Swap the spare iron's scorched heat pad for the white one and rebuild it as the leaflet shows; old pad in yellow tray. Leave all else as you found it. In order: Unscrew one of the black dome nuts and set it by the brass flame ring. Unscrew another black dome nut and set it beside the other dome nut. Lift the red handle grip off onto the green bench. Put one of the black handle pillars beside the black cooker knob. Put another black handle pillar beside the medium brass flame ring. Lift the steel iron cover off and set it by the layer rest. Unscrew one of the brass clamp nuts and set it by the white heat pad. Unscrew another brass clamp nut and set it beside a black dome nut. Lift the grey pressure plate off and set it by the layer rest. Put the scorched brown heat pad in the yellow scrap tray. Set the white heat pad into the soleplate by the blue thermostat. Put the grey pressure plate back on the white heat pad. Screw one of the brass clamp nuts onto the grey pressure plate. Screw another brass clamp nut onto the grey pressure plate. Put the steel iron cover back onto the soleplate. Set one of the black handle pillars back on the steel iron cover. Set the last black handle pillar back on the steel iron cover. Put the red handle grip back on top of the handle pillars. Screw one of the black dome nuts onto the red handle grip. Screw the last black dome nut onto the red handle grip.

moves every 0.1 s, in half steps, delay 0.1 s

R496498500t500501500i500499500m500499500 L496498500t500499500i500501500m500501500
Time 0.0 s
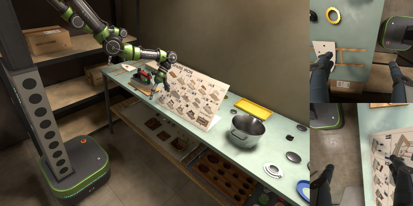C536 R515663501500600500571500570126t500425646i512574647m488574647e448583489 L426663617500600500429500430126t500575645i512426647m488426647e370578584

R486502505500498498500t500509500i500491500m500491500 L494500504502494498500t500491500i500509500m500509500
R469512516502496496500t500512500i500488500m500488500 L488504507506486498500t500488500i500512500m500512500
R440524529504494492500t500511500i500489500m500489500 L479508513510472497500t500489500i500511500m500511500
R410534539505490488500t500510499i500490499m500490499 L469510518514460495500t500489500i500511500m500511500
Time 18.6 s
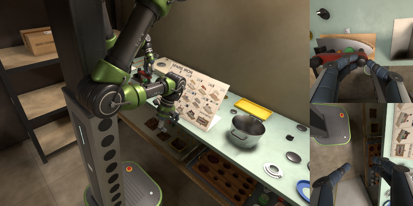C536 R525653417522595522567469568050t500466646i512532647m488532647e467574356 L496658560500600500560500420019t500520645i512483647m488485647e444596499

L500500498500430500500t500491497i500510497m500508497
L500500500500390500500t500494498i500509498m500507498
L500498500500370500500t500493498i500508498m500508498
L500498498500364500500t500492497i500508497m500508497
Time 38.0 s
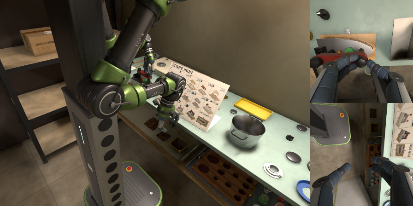C536 R525653417522595522567469568050t500466646i512532647m488532647e467574356 L496658560500600500563500422016t500518644i512485646m488485646e444597498

L500498500500384500500t500491497i500509497m500509497
L500498500500368500500t500490496i500510496m500510497
L498498500500364498500t500490497i500509497m500509497
L498498500502364498500t500494498i500506498m500506498
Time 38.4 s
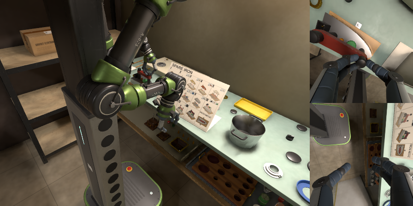C536 R525653417522595522567469568050t500466646i512532647m488532647e467574356 L496658560499600499599501485015t500518644i512486646m488486646e438598488

L498498500502366498500t500493498i500507498m500507498
L500498500502370500500t500491497i500508498m500508498
L500498500502396498500t500489496i500509497m500509497
L502498500502438498500
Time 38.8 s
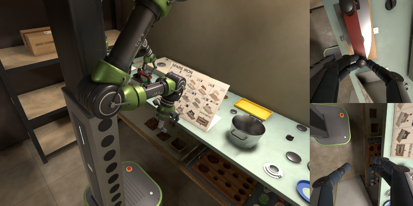C536 R525653417522595522567469568050t500466646i512532647m488532647e467574356 L496658560499600499582501557015t500519644i512486646m488486646e433598479

Lt500493498i500505498m500506498
hold
L500498500t500492498i500506498
Lt500491497i500508497m500508497
Lt500493498i500506498m500506498
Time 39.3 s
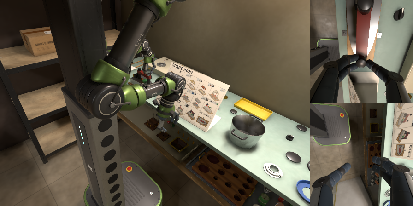C536 R525653417522595522567469568050t500466646i512532647m488532647e467574356 L496658560500600500575500566015t500518644i512486646m488486646e433598479

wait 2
Lt500497499i500503499m500503499
L500498500500506500500t500499500i500501500m500501500
L500498500500538500500t500501500i500498500m500499500
L500500498500578500500t500502500i500498500m500498500
L500500498500610500500
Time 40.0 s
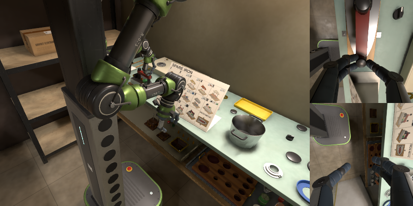C536 R525653417522595522567469568050t500466646i512532647m488532647e467574356 L496657560500600500582500557018t500520645i512484647m488485647e433598480

L500500498500628500500
L500498500500636498500
L500498500500638498500
L500498500500638498500
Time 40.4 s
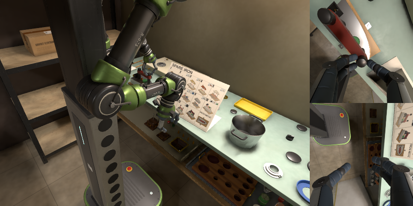C536 R525653417522595522567469568050t500466646i512532647m488532647e467574356 L496658560499600500599501485021t500521645i512482647m488483646e438598488

L500498500498636500500t500500501i500502500m500501500
L500498500498604500500t500497501i500505500m500505500
L500498498498560500500i500501500
Lt500495500m500499500
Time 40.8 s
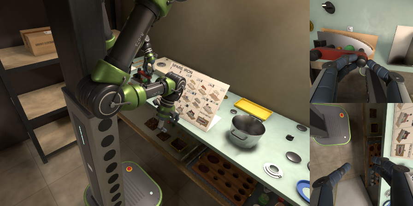C536 R525653417522595522567469568050t500466646i512532647m488532647e467574356 L496658560500600500563500423019t500520646i512484647m488485647e444597498

L500498498500502500500t500498499i500503499m500501499
L500500498500466500500t500494498i500508498m500506498
L500500500500420500500t500489495i500512495m500511496
L500500500500384500500t500491497i500510497m500509497
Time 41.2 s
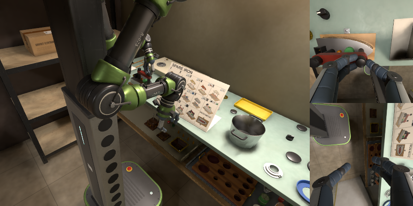C536 R525653417522595522567469568050t500466646i512532647m488532647e467574356 L496658560500600500567500426016t500518645i512484647m488485646e443597496

L500498500500368500500t500491497
L500498500500364500500i500507498
L500498500500364500500
L498498500502366498500i500508497
